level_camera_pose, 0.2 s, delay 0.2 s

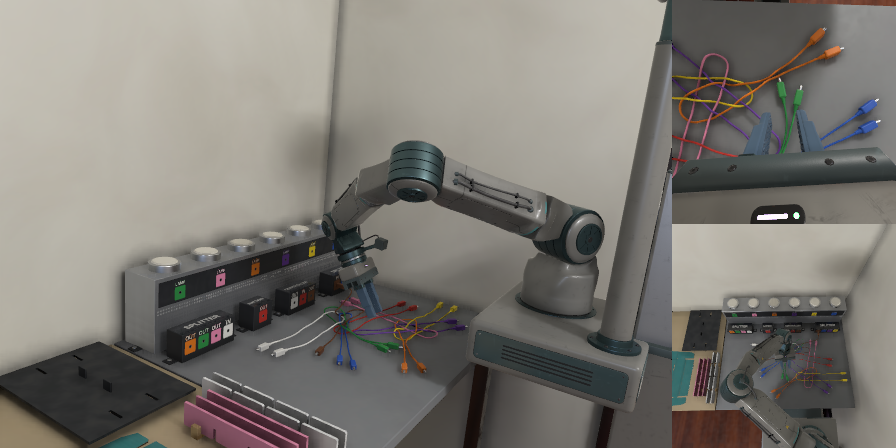R 129 488 1264, 44 87 -22, -43 -1 -90, 30. Camera 573, 2 22 98, 100 -8 0
R532622566544587478457499410030

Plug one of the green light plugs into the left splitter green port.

R534627559536587466432499427030
